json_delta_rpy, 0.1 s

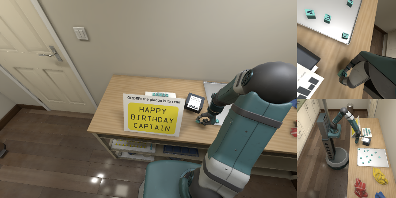R 445 -110 42, 17 58 -80, -42 -69 -59, 8, tips 16 31 124, 15 61 125, 7 45 62. Base. Camera 16 182 747, 63 7 -77, 12 -99 0

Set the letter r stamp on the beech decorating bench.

{"arm": {"position": {"x": -0.2, "y": 0.5, "z": -5.3}, "grip": 0.00}}
